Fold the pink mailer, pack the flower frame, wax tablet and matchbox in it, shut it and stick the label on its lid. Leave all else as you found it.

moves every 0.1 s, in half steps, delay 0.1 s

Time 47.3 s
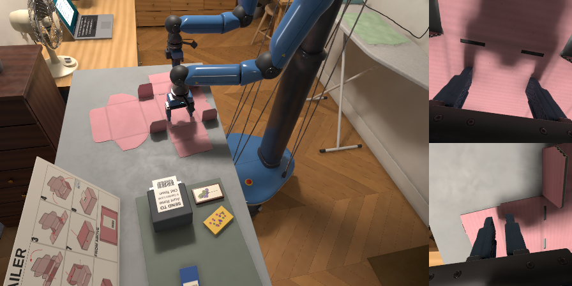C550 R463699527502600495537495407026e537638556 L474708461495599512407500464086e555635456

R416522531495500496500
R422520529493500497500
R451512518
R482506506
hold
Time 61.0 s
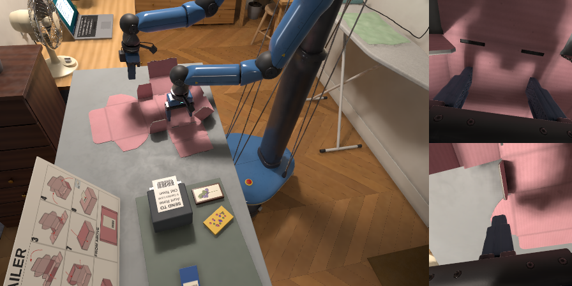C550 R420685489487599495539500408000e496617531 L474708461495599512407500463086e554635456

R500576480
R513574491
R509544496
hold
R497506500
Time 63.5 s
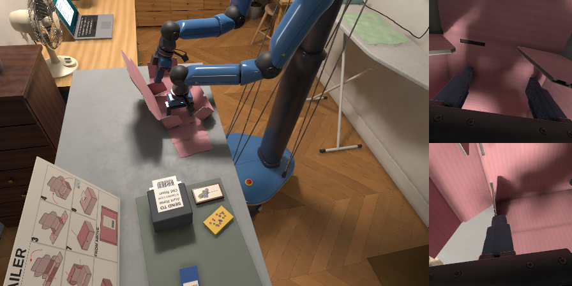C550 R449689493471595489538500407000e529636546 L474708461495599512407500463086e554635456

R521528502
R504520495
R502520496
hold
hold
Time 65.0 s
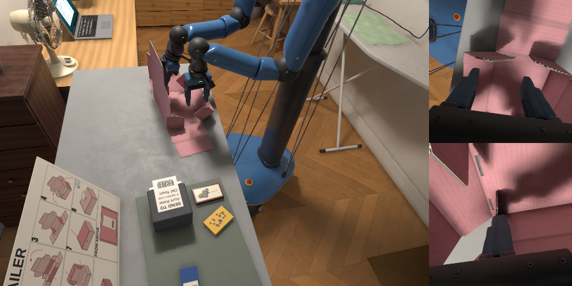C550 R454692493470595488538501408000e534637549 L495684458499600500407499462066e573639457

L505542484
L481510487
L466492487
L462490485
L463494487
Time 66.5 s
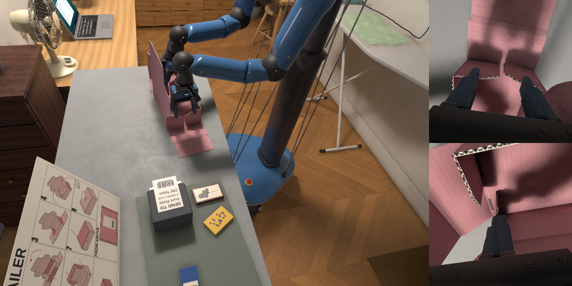C550 R454692493470594488538501408000e534637549 L481691448500600500408500462066e559636455

R499452533501500487525
R483444552498500484500
R473454569498498477540
R472460577498498474537
R470464578498498474540
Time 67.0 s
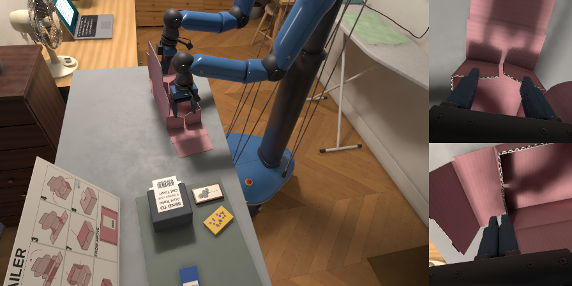C550 R453681505482597487539495408006e532637551 L480691448500600500407500462066e559636455

R468478582497498475538
R468496585498498477500
R467518583499498481500
R468530575499500486500
R481522546
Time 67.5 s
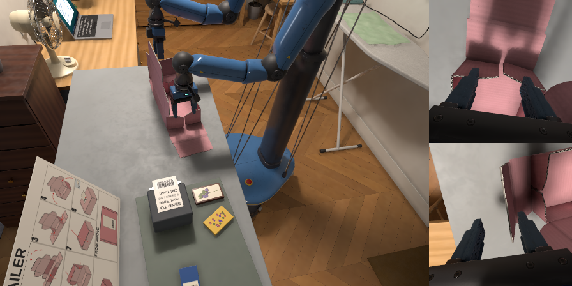C550 R445677528503599483538483409054e520634554 L480691448500600500407500462066e559636455

R492508513
R496504498502500499500
hold
hold
hold
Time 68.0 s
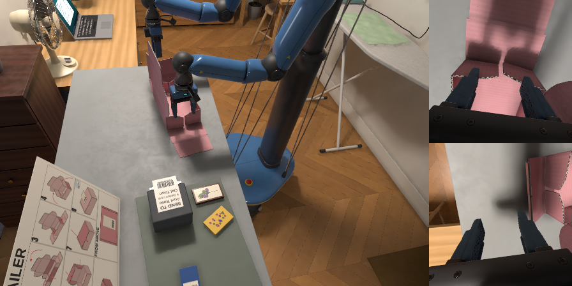C550 R443680534507598483537482409054e517633555 L480691448499600500408499462066e559636455

hold
R498536497496500501500
R499566491491500501500
R506560471486500498500
R514538448479500495500
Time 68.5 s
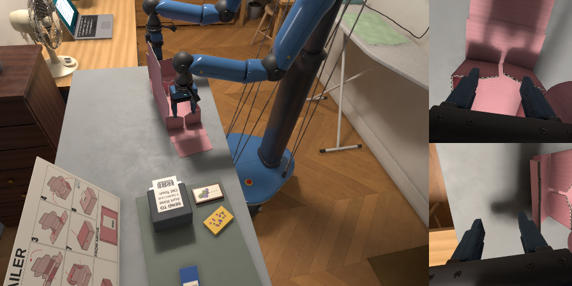C550 R443689532507598479537478410054e518634556 L480691448499600500408499462066e559636455

R520508436474500494500
R522484432471498494500
R521482430466498495500
R519496431464498494500
R518508433465498496500
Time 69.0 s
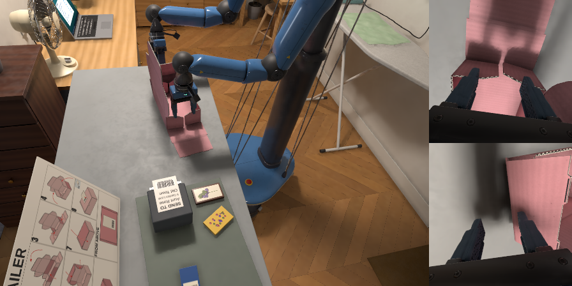C550 R450689515512588453537452420054e520635555 L480691448499600500408499462066e559636455

R517512435470498497500
R513506443484498502500
R510498453499500508500
R510500453509502516500
R510502453513504518500
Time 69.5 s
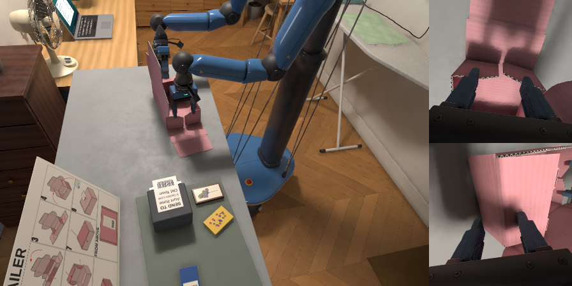C550 R454689500510579440539441429054e524635554 L480691448499600500408499462066e559636455

R506502471508502511500
R499502488
R496504498501500502500
hold
hold
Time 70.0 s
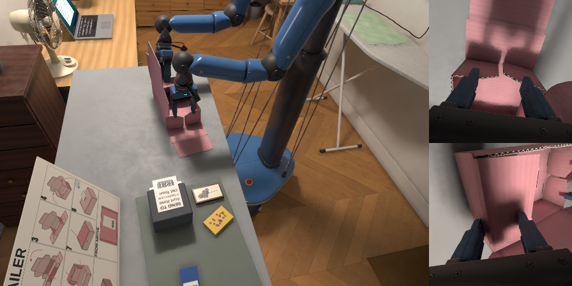C550 R456689495504583444543448426054e528637553 L480691448499600500408499462066e559636455

R496512495511504509500
R495520494526508518500
R498524494530510520500
R496526495528510522500
R496528495528510524500
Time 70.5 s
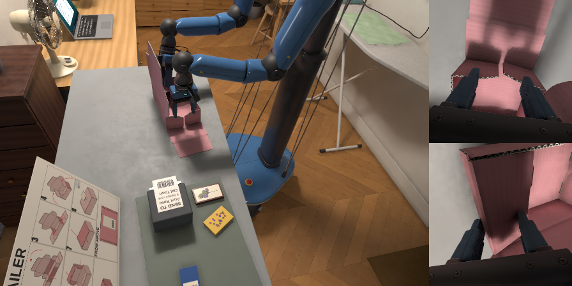C550 R456693494489591460543468416054e532637552 L480691448499600500408499462066e559636455

R496528495526510523500
R498522497521508519500
R498518497518506514500
R498516497514506512500
R494514499509506513490
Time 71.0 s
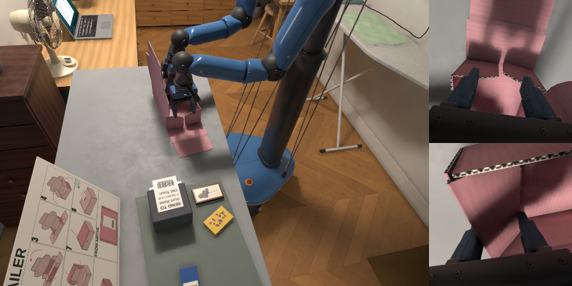C550 R455698493469593481540495409055e537638552 L480691448500600500408500462066e559636455

R489520508500504517490
R480524517493502525490
R480518517490500527460
R483508510489500525460
R489502505493500517460
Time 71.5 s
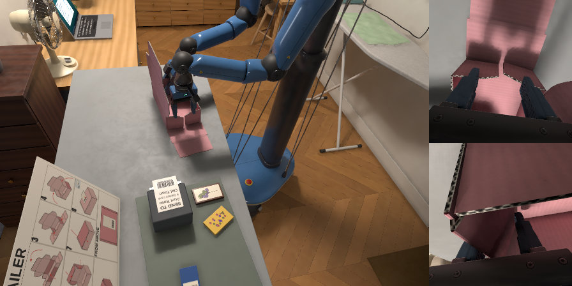C550 R452702496450584479538500408038e543639556 L480691448500600500408500462066e559636455

R492500503497500507490
R498502497501502502490
R498500494503502500493
R498498497503500500477
R497498500500500500500
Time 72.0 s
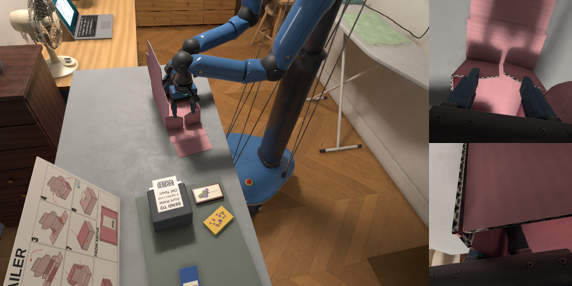C550 R452701497446581478538500407024e545639558 L480691448500600500408500462066e559636455

hold
L497502500
R498502497503500500500
hold
R502500499
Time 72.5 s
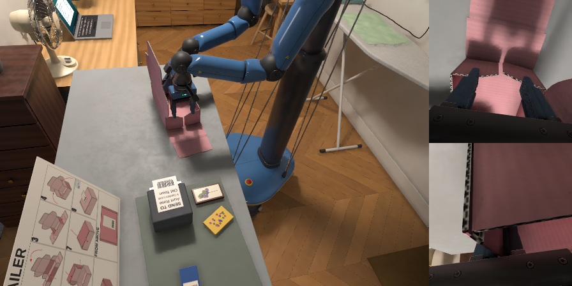C550 R451701497446581478538500407014e545639558 L479691448500600500408500462066e559636455

hold
L502502503
hold
hold
hold
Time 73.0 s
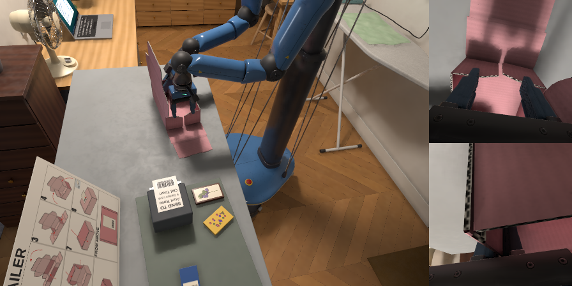C550 R451701497445581478538500407013e545639558 L479691448500600500408500462066e559636455

hold
hold
hold
hold
hold
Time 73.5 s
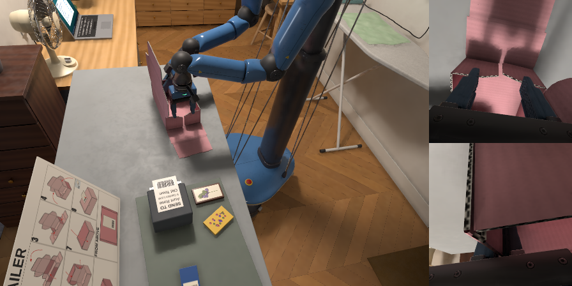C550 R451701497445581478538501407012e545639558 L479691448500600500408500462066e559636455

hold
R499510498500500500508
R499520498
R500528500
R500538500500502500508
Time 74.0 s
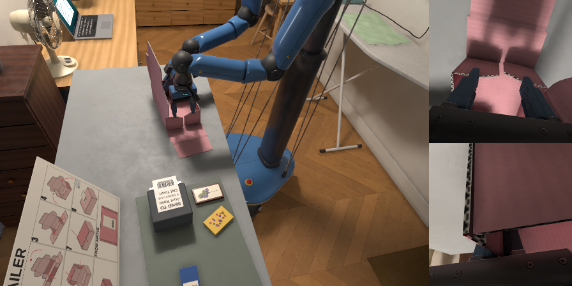C550 R451702497445581477538500408014e545639558 L480691448500600500408500462066e559636455

R501542502
R500544500
R498546501500500503500
R498548501
hold
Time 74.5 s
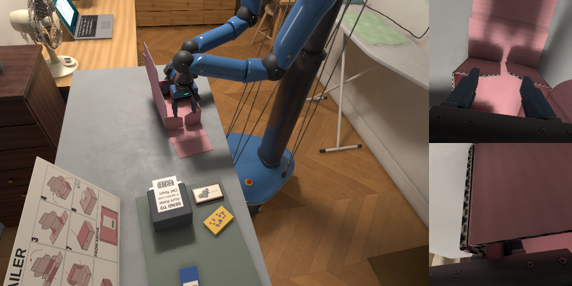C550 R451704497448582478538500407014e543639556 L480691448499600500407499462066e559636455

hold
R494522499499500508490 L506482478502484499497
R494502499499498508500 L521464458503468498500
R495498496 L530478443504454499494
R495500496 L537500439504444499490
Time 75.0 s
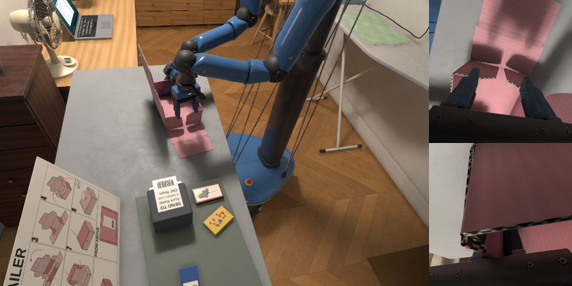C550 R451704496448582478539500408014e544639557 L483686442500600501415501447062e561637454

L535514443503440498500
L522520449503438498496
R498504501500502503500 L510526456505438496500
L504528458505438496496
L502530459503438498500
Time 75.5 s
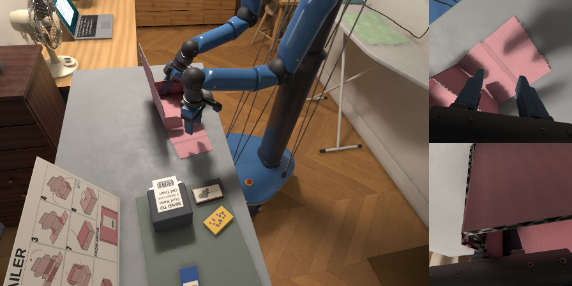C550 R451703496447582478539500408013e544639557 L490691428500600506459506409048e565637452

L502530462503440498496
L502530462503440498500
L502528462503440498496
L502528462503438498500
L500528463503442500500
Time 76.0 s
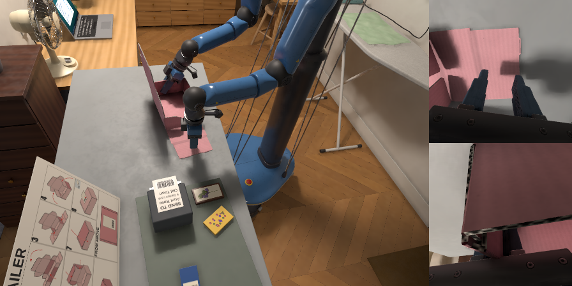C550 R451703496447582478538500408013e544639557 L491699417498600509518510402040e563637448

L501518477502466499500
L501506494500490500500
L500500500
hold
hold
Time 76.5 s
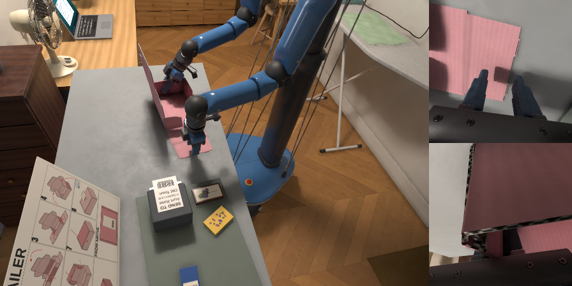C550 R451703496447582478538500408013e544639557 L491703413496599510538511408040e562636446

hold
L500500500
hold
L501500502
hold
hold
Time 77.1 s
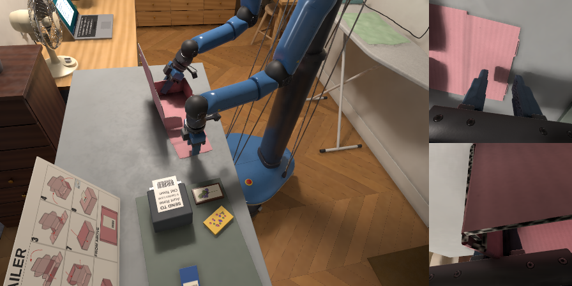C550 R451703496447582478538500408013e544639557 L491703413496599510538511408040e562636447

hold
L501506494
L504514492
L502524499
L499532508
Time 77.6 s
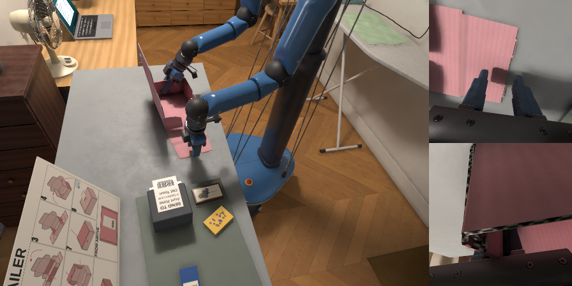C550 R451703496447582478538500408013e544639557 L491705412496599510538511408040e562636446

L493524515
L492508516
L492498516
L494486512
L494468512
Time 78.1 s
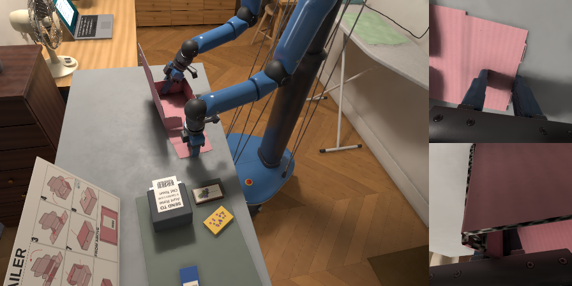C550 R451703496447582478538500408013e544639557 L490708415496600509538510408041e562636447

L493456517
L491456529
L487460537503500500500
L483470542
R499502496 L483480545503500500483
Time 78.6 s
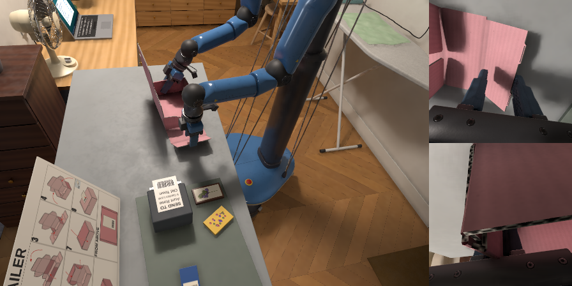C550 R451703497447582478538500407013e544639557 L488696420496600508538509408041e563637449

L486490535503500500500
L491500521506500501476
L497512502514500505500
L503520488519500509500
L503514488515500507500
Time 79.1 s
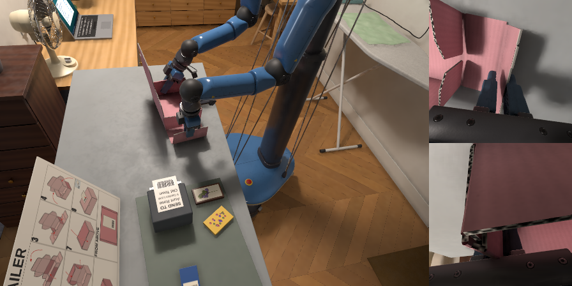C550 R451703497447582478538500408013e544639557 L486696425494599515538516409017e562637449

L502506496
hold
L500504503500500500484
hold
L500504500
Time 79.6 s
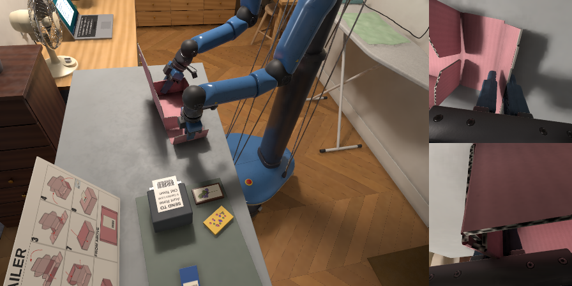C550 R451704497447582478538500408013e544639557 L486697424491598519538521410017e563637448

hold
hold
hold
L500504497
L502496499496500498500
L500482503495500496500
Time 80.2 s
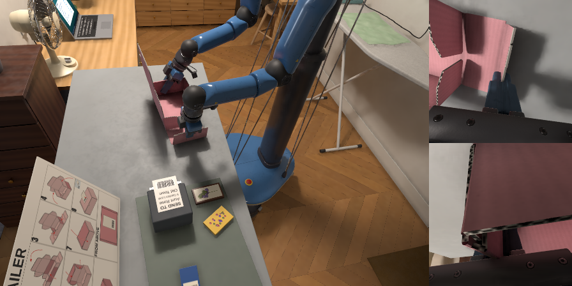C550 R451704497447582478538500408013e544639557 L486697425491598520537522410003e563637448

L495460511492500496500
L491446519492500496500
L486442532492500496500
L482446543494500495500
L479456550495500496500
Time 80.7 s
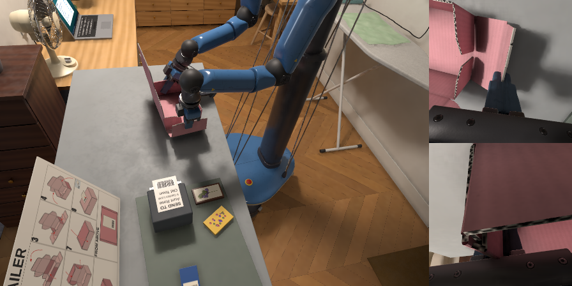C550 R451703496447582478538500408013e544639557 L485686428494599512538514408003e562637450

L477466554496500498500
L477478554496500498500
L479490550496500498514
L488498531
L495504511
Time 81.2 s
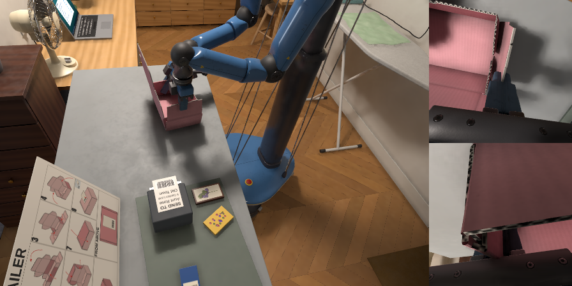C550 R451703496447582478538500408013e544639557 L479676442498600505538505408002e557636453

hold
L501500494503500500519
L508500477504500502500
L517500458505500504524
L522500449505500504500
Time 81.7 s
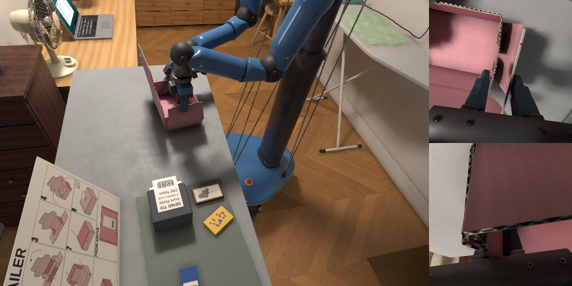C550 R451703496447582478538500408013e544639557 L479677441497600506538507408035e557636452

L523500444506500501500
L527500428508500501500
L534504414511500505500
L537512411508500504500
L532518422504500502500
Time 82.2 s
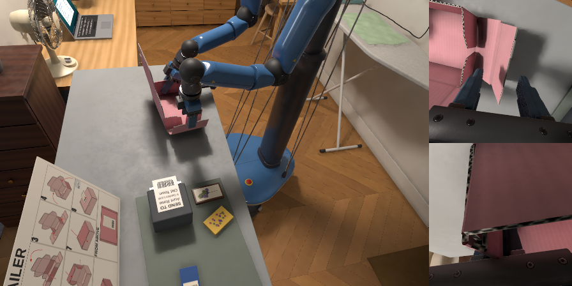C550 R451703496447582478538500408013e544639557 L487677423494599514538515409055e561636448

L518514453
L504504485
L500500500
hold
hold
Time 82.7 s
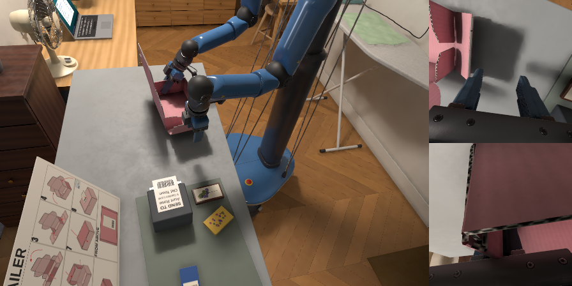C550 R451703496447582478539500408013e544639557 L492680412493598516538518409055e562636445

hold
L497536502502500503500
L494568509507500507500
L487562529513498511500
L479538550517500513500
